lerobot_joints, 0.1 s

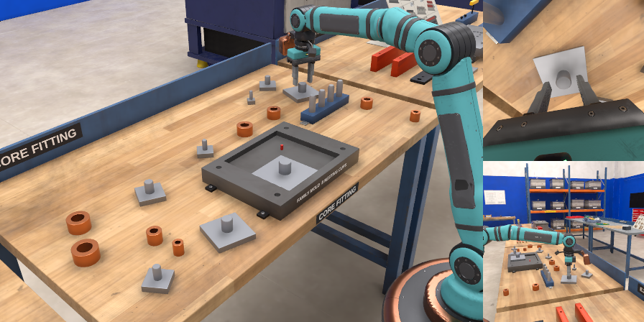R joints 15 19 79 0 81 8, 827 -203 918, 0 0 -100, 39 92 0, 50. Camera -150 1231 1619, 57 -64 -51, -75 -66 -2
{"j1.pos": 14.9, "j2.pos": 19.4, "j3.pos": 79.4, "j4.pos": 0.2, "j5.pos": 80.9, "j6.pos": 8.3, "grip.pos": 45}

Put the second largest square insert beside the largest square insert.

{"j1.pos": 14.8, "j2.pos": 19.6, "j3.pos": 81.5, "j4.pos": 0.2, "j5.pos": 78.6, "j6.pos": 8.3, "grip.pos": 45}
